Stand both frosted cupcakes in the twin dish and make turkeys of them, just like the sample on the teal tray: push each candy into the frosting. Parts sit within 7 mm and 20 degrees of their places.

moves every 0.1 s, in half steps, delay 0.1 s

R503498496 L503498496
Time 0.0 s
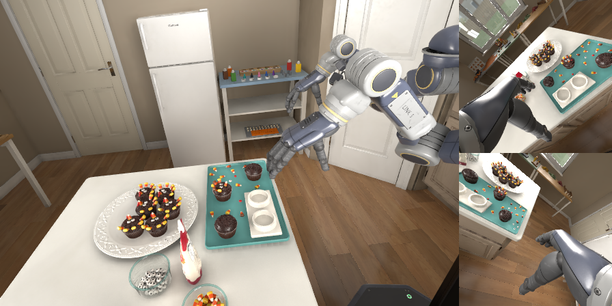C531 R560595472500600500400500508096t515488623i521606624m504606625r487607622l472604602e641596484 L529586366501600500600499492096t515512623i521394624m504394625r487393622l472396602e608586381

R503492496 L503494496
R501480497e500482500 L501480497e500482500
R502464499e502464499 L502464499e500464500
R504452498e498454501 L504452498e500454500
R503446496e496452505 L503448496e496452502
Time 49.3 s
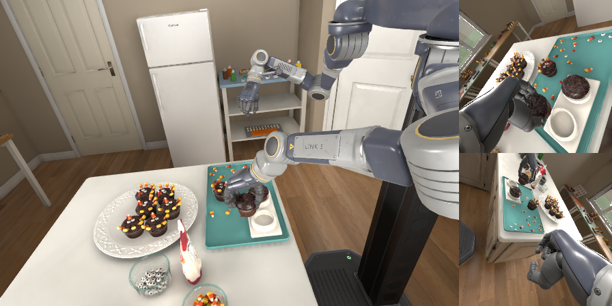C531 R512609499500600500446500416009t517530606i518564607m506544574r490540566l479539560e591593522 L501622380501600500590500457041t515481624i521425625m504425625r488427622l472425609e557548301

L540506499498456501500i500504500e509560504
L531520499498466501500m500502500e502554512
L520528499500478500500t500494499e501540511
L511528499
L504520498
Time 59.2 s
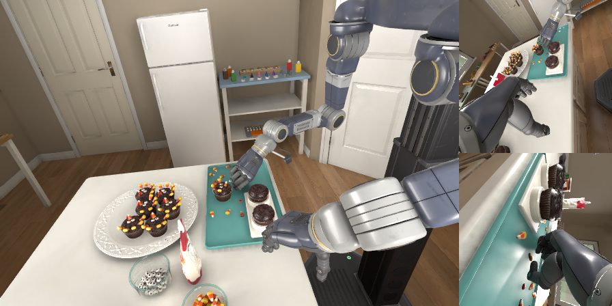C531 R489643427433572518475500403008t517530606i518563607m506544574r490540566l479539560e591612488 L521609325500600500562500422083t515502624i521404625m504404626r487404621l473405607e603525291

R502516499i500496500
R502512499i500496500
R502504499i500495500
Rt500501500
R502504504500500500500t500502500i500495500
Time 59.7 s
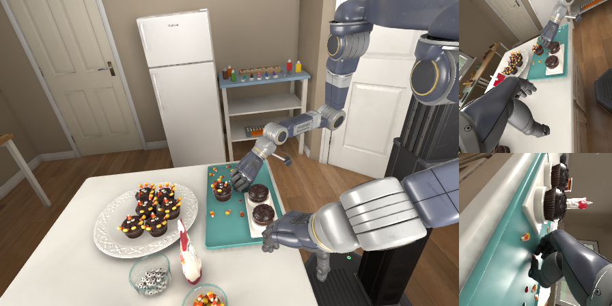C531 R489645426433572517475500403001t517535606i518558608m506543574r490540566l479539560e591613487 L521609325500600500562500422083t515502624i521404625m504404626r487404621l473405607e603525291

R502504504t500500499i500499499l500500499
Ri500499499m500500497r500500497l500500498
Rt501502499i501497499l500500497
R502500504m500500497
R502492504m500500497r500500497l501500498
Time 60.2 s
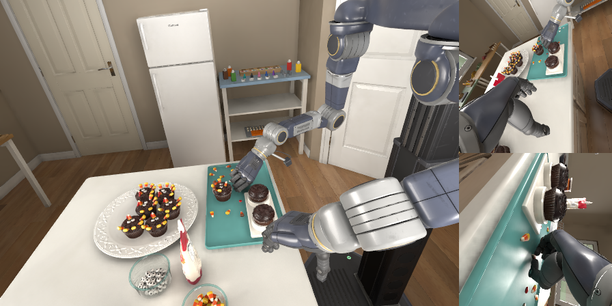C531 R489645426433572517475500403001t518535606i519558608m506544571r490540563l479539557e591613487 L521609325500600500562500422083t515502624i521404625m504404626r487404621l473405607e603525291

R503486505t500502499m500500497l500501498
R502488504
Rr499501499
R503498501
hold
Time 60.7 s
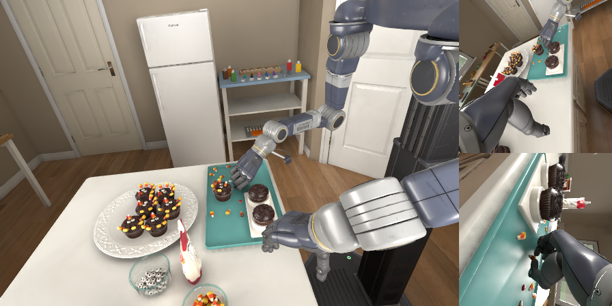C531 R489643427433572518475500403001t517534606i519557608m506544568r490541561l478540555e591613487 L521609325500600500562500422083t515502624i521404625m504404626r487404621l473405607e603525291

hold
hold
hold
R504498503
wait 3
R502506504e504502495
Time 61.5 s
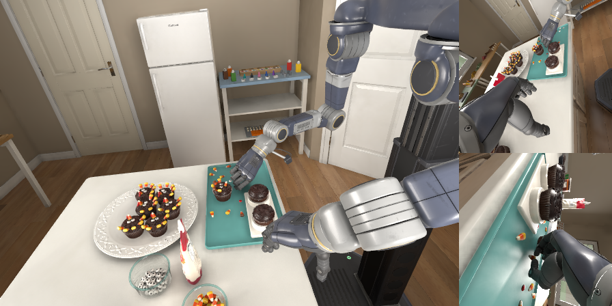C531 R489643427433572517475500403001t517534606i519557608m506544568r490541561l478540555e591613488 L521609325500600500562500422083t515502624i521404625m504404626r487404621l473405607e603525291

R502512504
R503510501
R503504501
hold
hold
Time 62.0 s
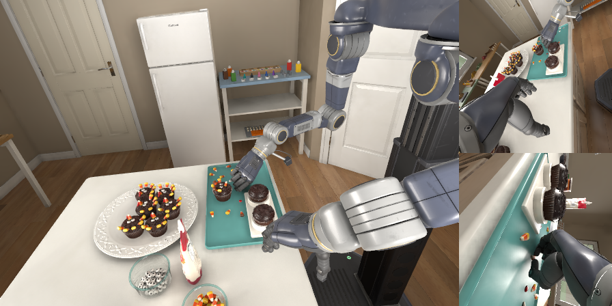C531 R489644427433572517475500403001t517534606i519557608m506544568r490541561l478540555e591613487 L521609325500600500562500422083t515502624i521404625m504404626r487404621l473405607e603525291

Rt501501500i500499499
Rt500500501i500499500
Rt500498500i500502500
Rt500497500i500503500
Rt500495500i500505500
